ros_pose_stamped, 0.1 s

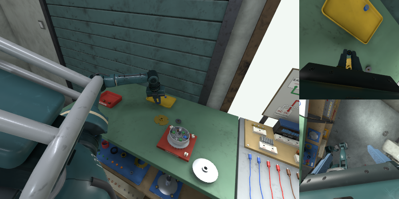R 384 -318 322, 0 0 -100, 0 -100 0, 110. L 414 576 77, 26 15 -95, 92 -33 20, 14. Base. Camera 202 -155 633, 17 80 -58, 98 -18 4
right_pose: {position: {x: 0.3841, y: -0.3175, z: 0.3216}, orientation: {x: 1.000, y: -0.001, z: 0.000, w: 0.000}}
right_gripper: {position: 0.1100}
left_pose: {position: {x: 0.4140, y: 0.5758, z: 0.0770}, orientation: {x: 0.801, y: 0.580, z: 0.151, w: 0.014}}
left_gripper: {position: 0.0143}
base: {forward: 0.0000, left: 0.0000, turn_left: 0.000}

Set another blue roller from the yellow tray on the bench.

left_pose: {position: {x: 0.3998, y: 0.5484, z: 0.0762}, orientation: {x: 0.778, y: 0.617, z: 0.102, w: 0.062}}
left_gripper: {position: 0.0000}
base: {forward: -0.0002, left: -0.0001, turn_left: 0.000}
